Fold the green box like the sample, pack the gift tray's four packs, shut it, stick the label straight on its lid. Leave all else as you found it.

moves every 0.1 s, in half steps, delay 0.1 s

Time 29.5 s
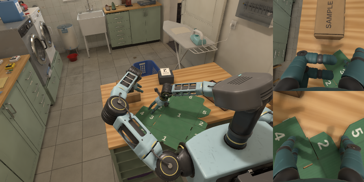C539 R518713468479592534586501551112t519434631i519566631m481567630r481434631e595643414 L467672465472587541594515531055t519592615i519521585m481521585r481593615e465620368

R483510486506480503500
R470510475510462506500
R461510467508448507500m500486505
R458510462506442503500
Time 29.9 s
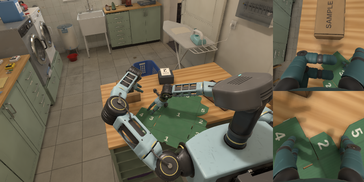C539 R514713465472590534577500563112t519434631i519566631m481567630r481434631e596643415 L467672465472587541594515531055t519592615i519521585m481521585r481593615e465620368

R458510457504438503500
R458512450501436502500
R464512447501436502500
R469512444501436502500m500486504
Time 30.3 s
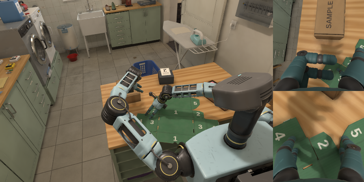C539 R507712458462589524552500585112t519434631i519566631m481566631r481433631e597645415 L467672465472587541594515531055t519592615i519521585m481521585r481593615e465619368

R475512443501438502500r500505502
R480512444498440501500
R486512455498450501500
R491512468498464501500
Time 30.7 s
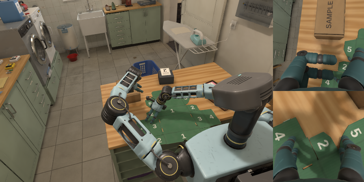C539 R504712451457589512526500597112t519434631i519566631m481566631r481433631e597647416 L467672465472587541594515531055t519592615i519521585m481521585r481593615e465619368

R495512480499478503500
Rr500506502
Rr500506503
hold
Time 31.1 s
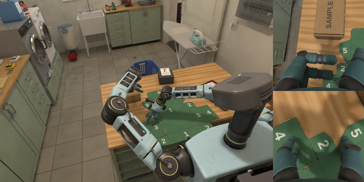C539 R503712448455589507515500599112t519434631i519566631m481566631r481434631e597649416 L467672465472587541594515531055t519592615i519521585m481521585r481593615e465619368

hold
R502484495 L500508500
R508460493499500498500 L500518500
R549454489494518494500r500504501 L502524499
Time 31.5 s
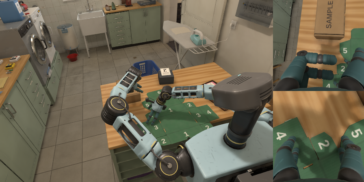C539 R503711448456589506514500599112t519434631i519566631m481558634r481437633e598648416 L467674465472587541594515531055t519592615i519521585m481521585r481593615e465620368

R598464482489538488500m500503499r500498499e582434523 L503526496
R638482476486554483500m500510497r500496498 L504526495
R655492473482560480500m500511497 L504526495
R659496473481564478500 L503528498
